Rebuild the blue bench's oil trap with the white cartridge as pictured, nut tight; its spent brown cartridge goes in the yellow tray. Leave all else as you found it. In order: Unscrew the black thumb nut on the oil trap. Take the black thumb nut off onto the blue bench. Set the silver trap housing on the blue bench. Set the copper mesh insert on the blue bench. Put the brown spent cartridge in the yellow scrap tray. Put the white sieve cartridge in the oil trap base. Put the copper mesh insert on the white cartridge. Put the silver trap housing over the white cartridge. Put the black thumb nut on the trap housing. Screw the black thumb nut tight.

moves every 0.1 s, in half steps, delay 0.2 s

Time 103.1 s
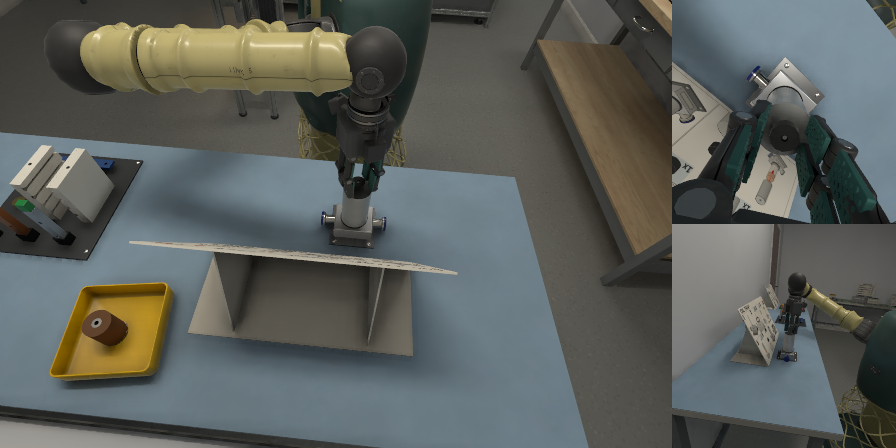C557 R516623353500600500594500535023e401583383

R500498500500502500500
R500498500500534500500e500500500
R500498500500576500500
R500498500498598501500e499482508
R500500500498604501500
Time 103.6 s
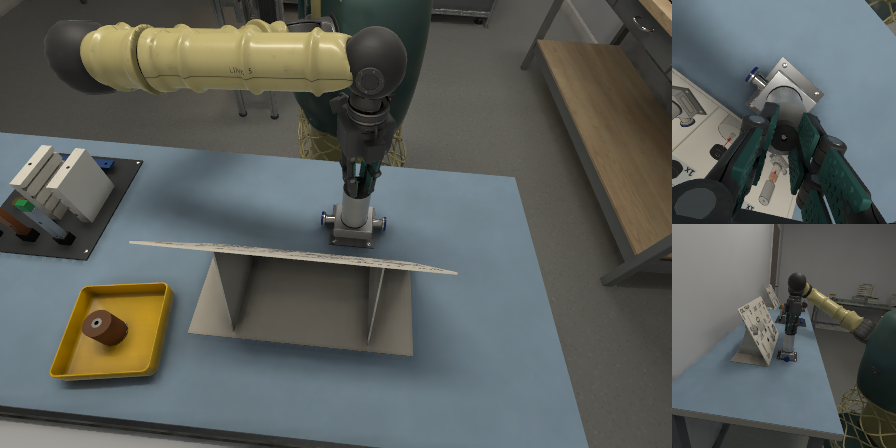C557 R516623353500600500600500509022e401583383

R500500500500604500500
R500500500500604500500e501480512
R500500500498604501500
R500500500498604501500e501478512
R500500500498604501500
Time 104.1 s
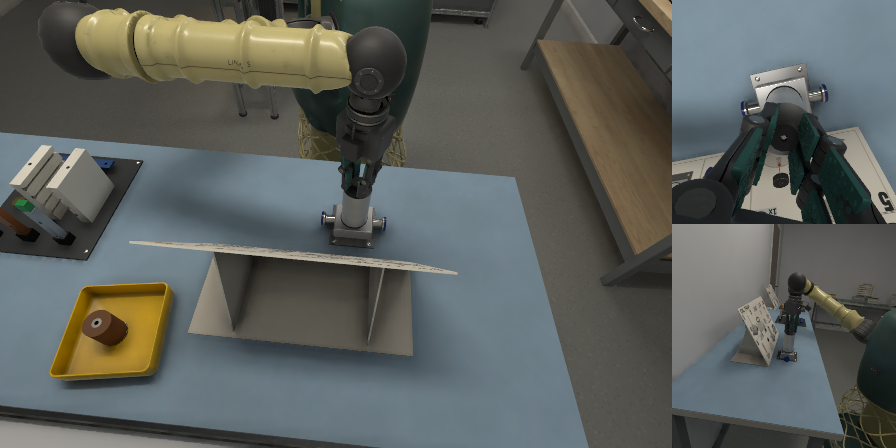C557 R516623353501600500570500429022e401577386

R500500500498602501500e501478512
R500500500498604501500
R500500500498604501500e505474514
R500500500498602501500
R500500500498604501500e505472514
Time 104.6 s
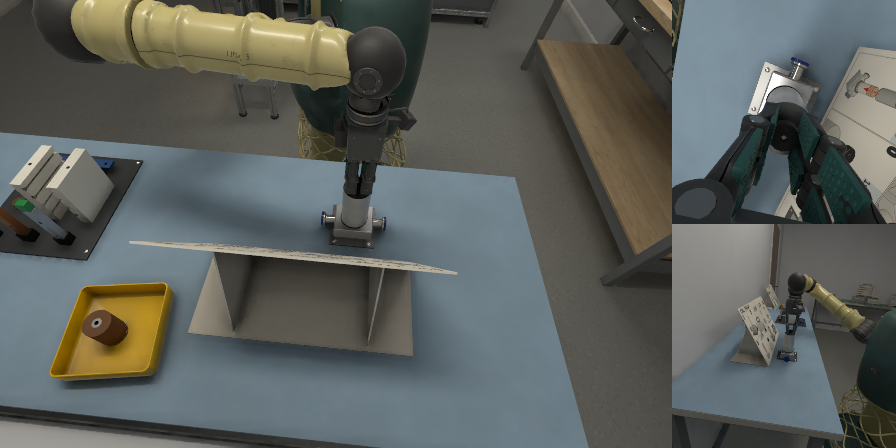C557 R516623353501600500480500402022e402571390

R500500500498606501500
R500500500498608501500e507468517
R500500500498608501500
R500500500500608500500e511466519
R500500500500608500500e511466519
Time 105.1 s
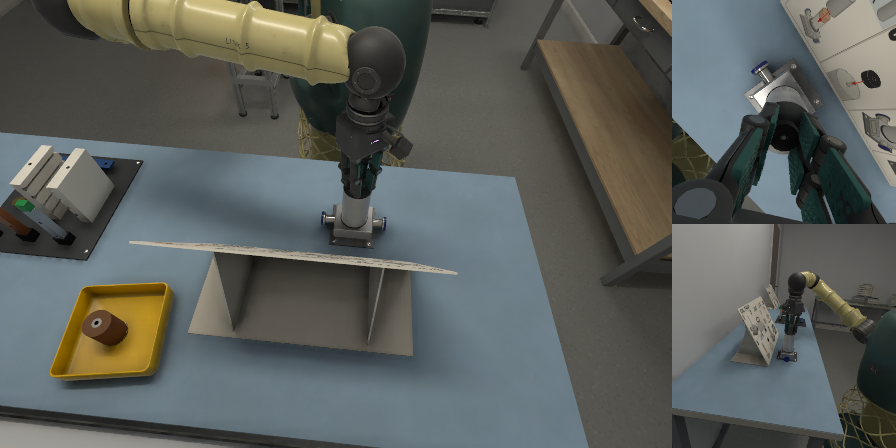C557 R516623353501600500404501473022e403562394

R500500500498608501500e514464520
R500500500501608502500
R500500500500608500500e516460523
R500500500498608501500
R500500500498608501500e521456527
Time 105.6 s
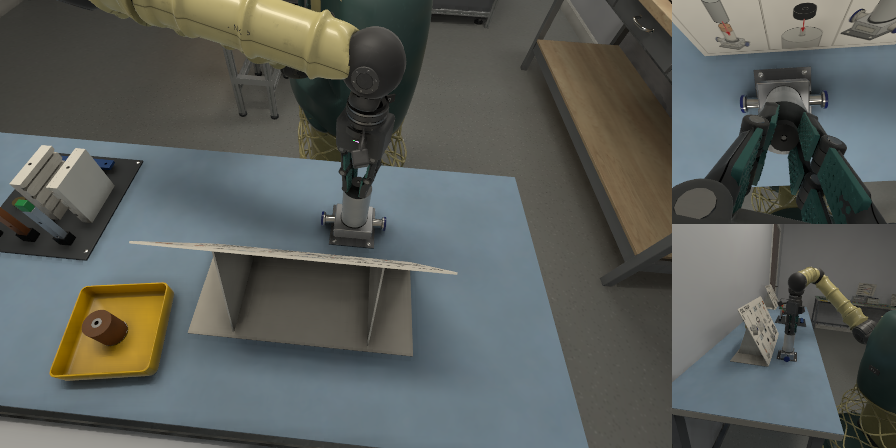C557 R516623353501600500421501561022e406552400

R500500500498608501500
R500500500500610500500e529448533
R500500500500606500500e533446536
R500498500500570500500
R500498500500526503500
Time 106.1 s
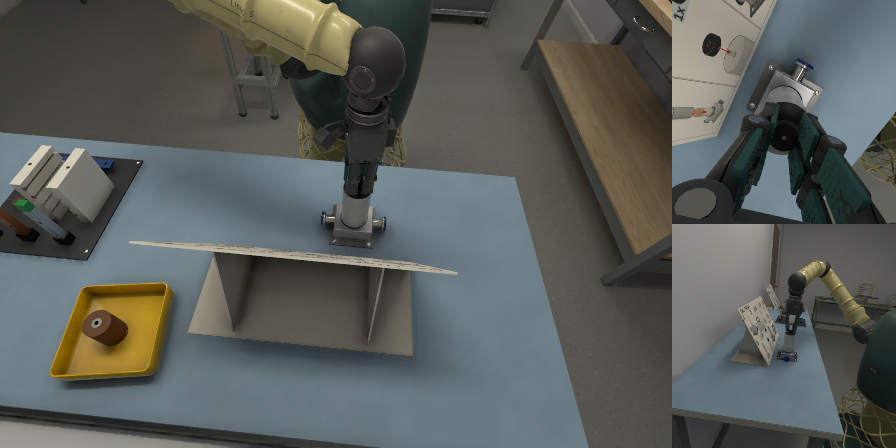C557 R516623353501600500520500598022e413539409

hold
hold
R500498500500500500515
hold
hold
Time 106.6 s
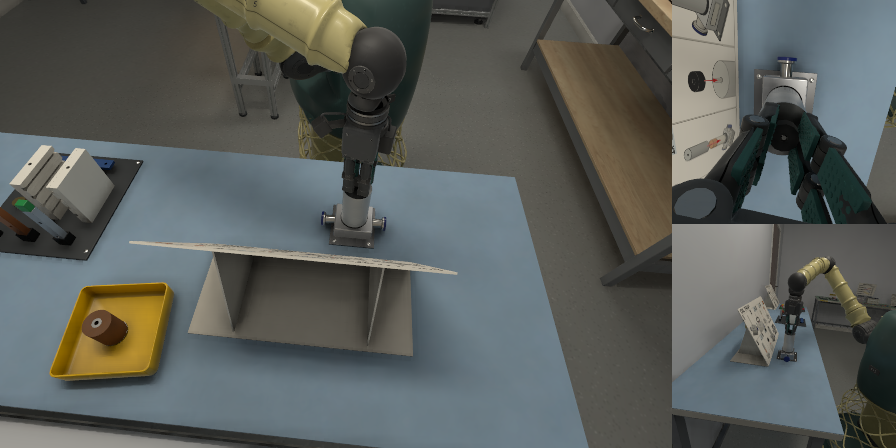C557 R516623353501600500531500595028e414537410

R503500500
R503500500500494500500
R501500502500456500500e484526482
R500500500500414500500e472548468
R499502498500394500500e470554465
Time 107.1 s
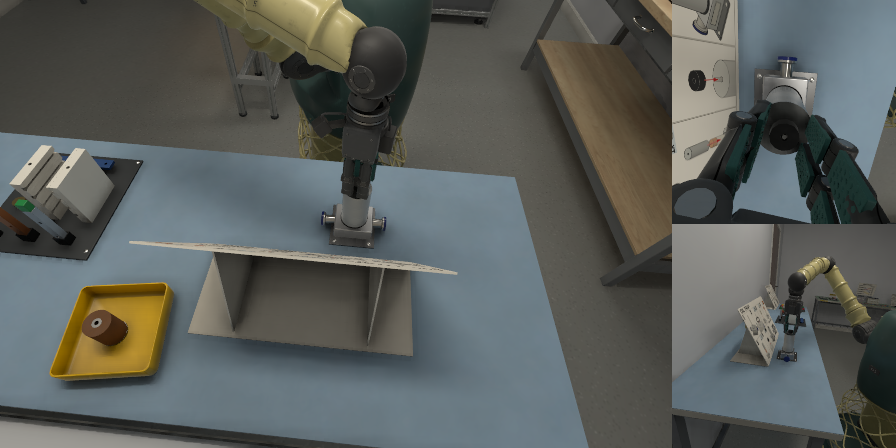C557 R516623353501600500526500597037e413539409

R500500500500390500500e474552467
R501500502500392500500e478548469
R501500502500392500500e484544470
R503502500501392502500e485542472
R503500500501392502500
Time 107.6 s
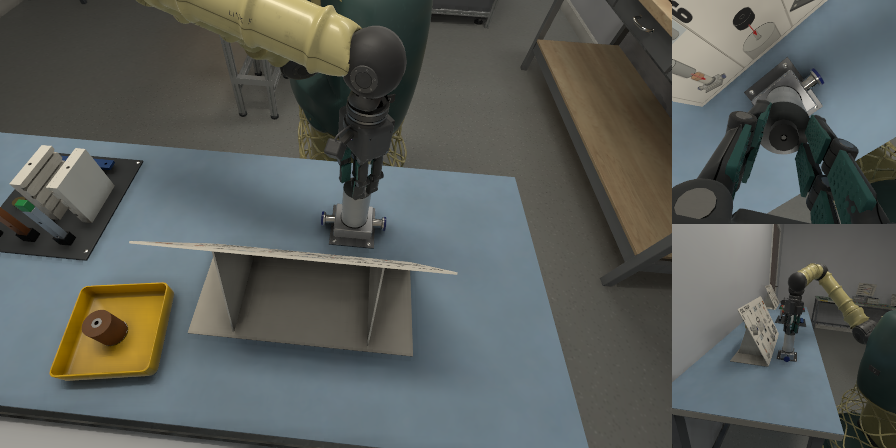C557 R516623353501600500434501575037e406552400

R500500500500392500500e487538478
R500500500500392500500
R500502500500394500500e489538478
R503500500500394500500
R501500502501392502500e494532482
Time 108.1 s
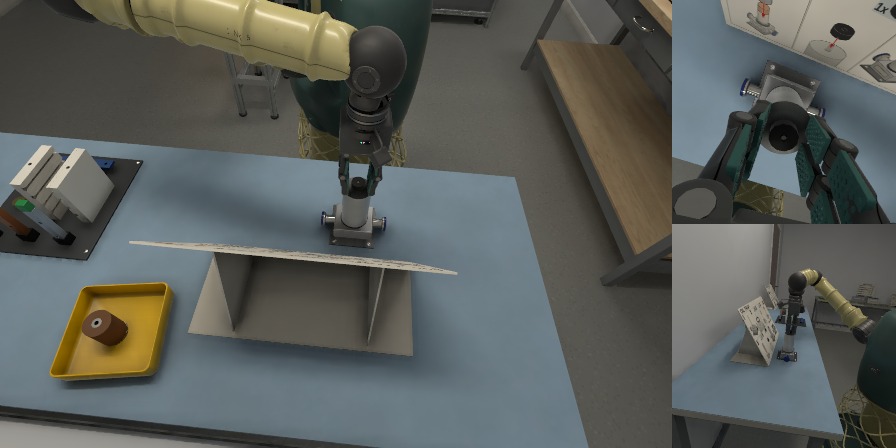C557 R516623353501600500404500472037e403562394

R501498502501392502500
R500500500500396500500e496530483
R501500502500396500500
R501500502500396500500e497528485
R503500500500398500500
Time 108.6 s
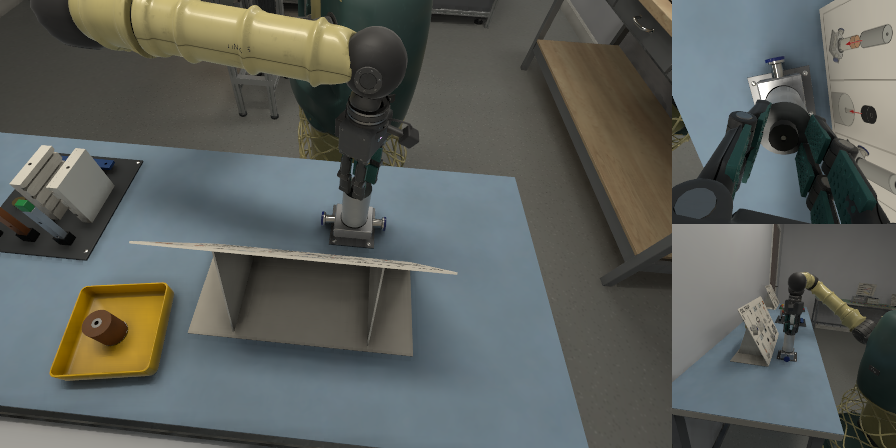C557 R516623353500600500471500404037e402570390

R500500500501398502500e497528485
R500500500501396502500
R500500500500396500500
R501500502500396500500e496524488
R501500502500396500500
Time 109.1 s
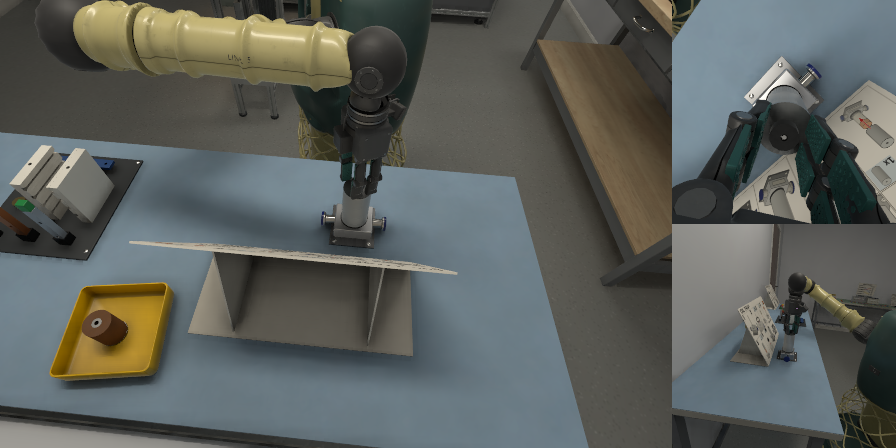C557 R516623353500600500563500422037e401577386

R502502499500398500500
R500500500500396500500e499526488
R500498503501398502500
R500500500501404502500
R503500500500442500500
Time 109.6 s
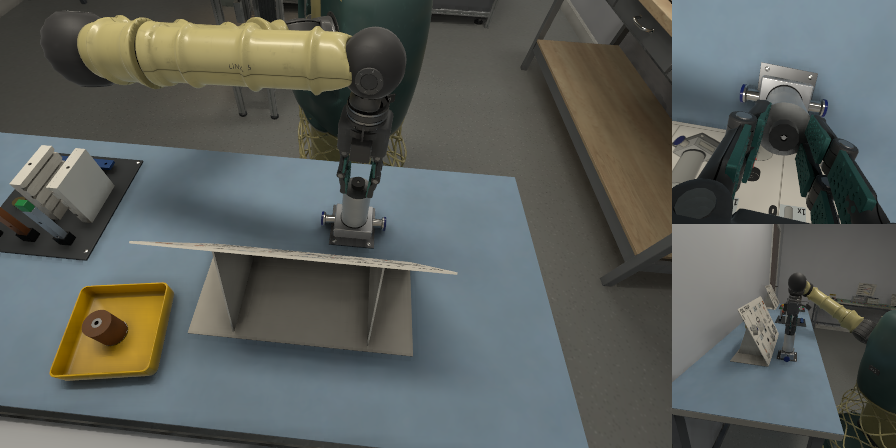C557 R516623353500600500600500510037e401583383

R501500502500478500500
hold
hold
R503500500500502500477
hold
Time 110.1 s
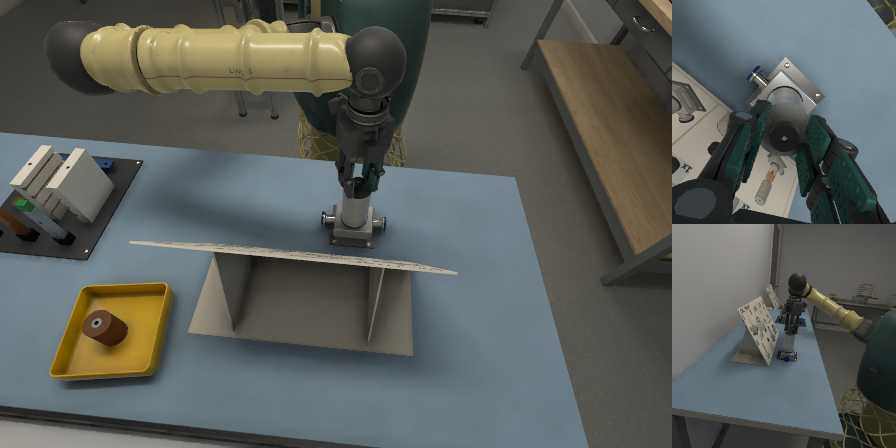C557 R516623353500600500593500536037e401584383

hold
hold
R500498500500506500500
R500498500500544500500e498498501
R500498500500582500500
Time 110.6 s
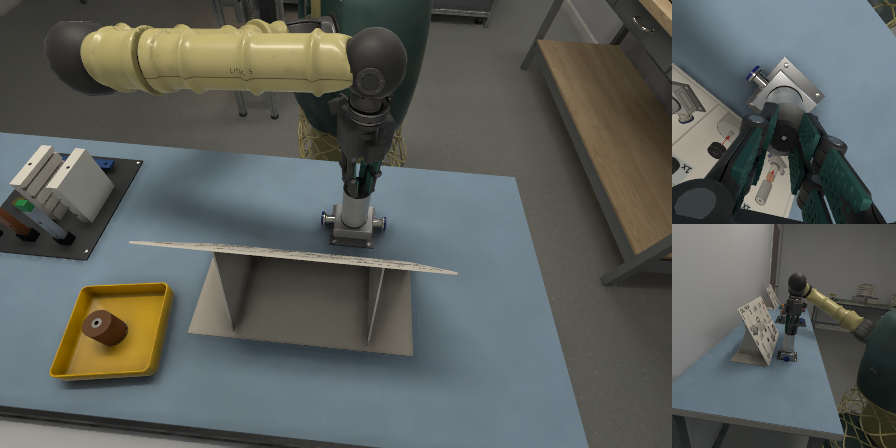C557 R516623353500600500594500533022e401583382

R501498502499600498500
R501498502499602498500e498484511
R501498502500602500500
R500498500500602500500
R501498502500604500500e501478512
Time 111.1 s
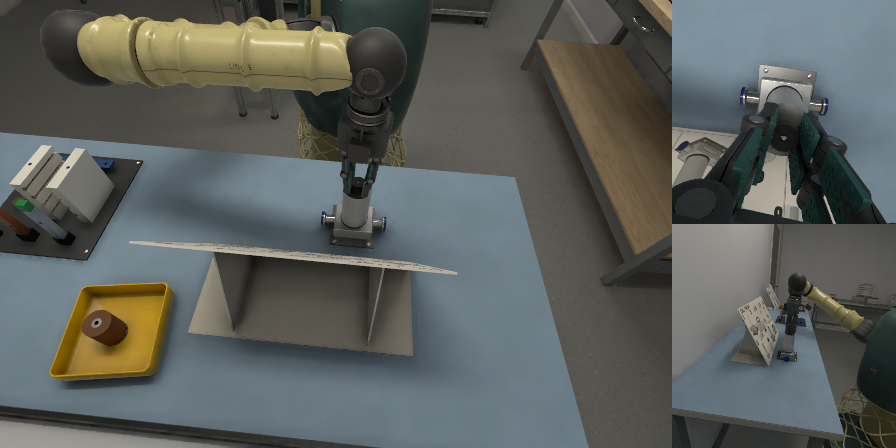C557 R516623353500600500590500457022e401579385

R501498502500604500500
R501498502500604500500e501478512
R501498502498604501500
R501498502498602501500e502476513
R501498502498604501500
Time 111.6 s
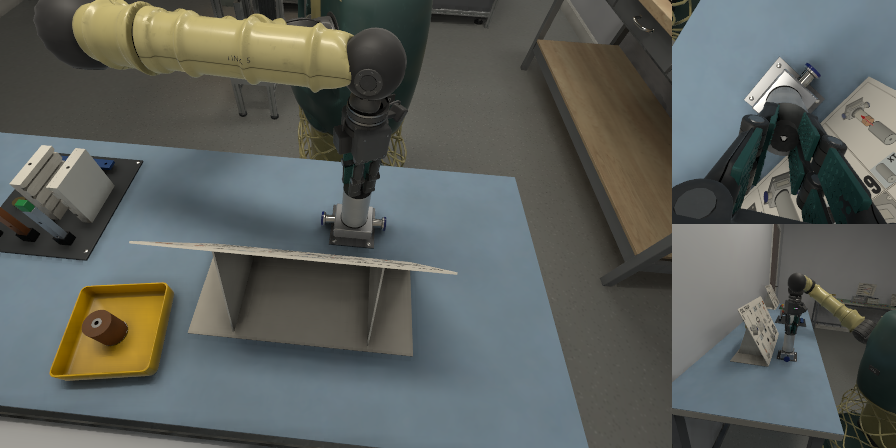C557 R516623353500600500515500401022e402573388

R501498502498602501500e505474514
R501498502498604501500
R501498502498606501500e506472515
R501498502498608501500
R501498502500608500500e510466517
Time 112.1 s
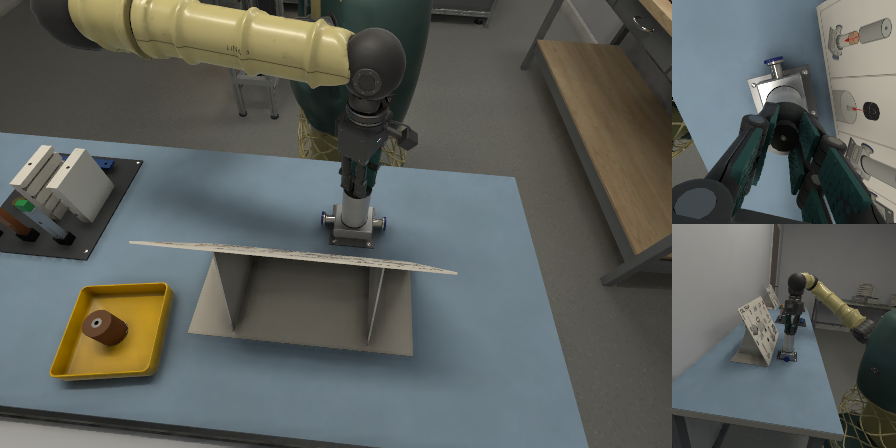C557 R516623353501600500420501441022e402566392

R501498502500606500500
R501498502500608500500e511464519
R501498502500608500500e513468518
R501498502500608500500
R501498502500610500500e517458524
